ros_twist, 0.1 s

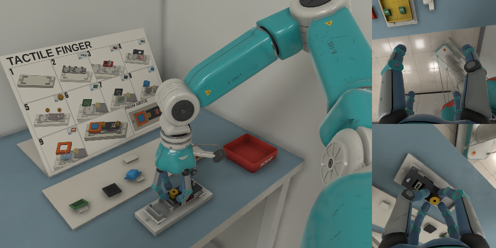R 288 -495 50, 0 0 -100, 71 70 0, 28, tips 0 -20 123, 20 0 123, 0 21 123, -20 0 123. L 416 -50 260, 0 0 -100, 0 -100 0, 126, tips 0 73 123, 73 0 123, 0 -73 123, -73 0 123. Camera 208 36 536, 10 -85 -51, -99 -14 4

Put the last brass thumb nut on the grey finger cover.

right_twist: {linear: {x: 0.010, y: -0.031, z: 0.089}, angular: {x: 0.00, y: 0.01, z: 0.40}}
right_gripper: {position: 0.028}
right_thumb: {thumb_x: 0.000, thumb_y: 0.000, thumb_z: 0.000}
right_index: {index_x: 0.000, index_y: 0.000, index_z: 0.000}
right_middle: {middle_x: 0.000, middle_y: 0.000, middle_z: 0.000}
right_ring: {ring_x: 0.000, ring_y: 0.000, ring_z: 0.000}
left_twist: {linear: {x: 0.000, y: 0.000, z: 0.000}, angular: {x: 0.00, y: 0.00, z: 0.00}}
left_gripper: {position: 0.126}
left_thumb: {thumb_x: 0.000, thumb_y: 0.000, thumb_z: 0.000}
left_index: {index_x: 0.000, index_y: 0.000, index_z: 0.000}
left_middle: {middle_x: 0.000, middle_y: 0.000, middle_z: 0.000}
left_ring: {ring_x: 0.000, ring_y: 0.000, ring_z: 0.000}
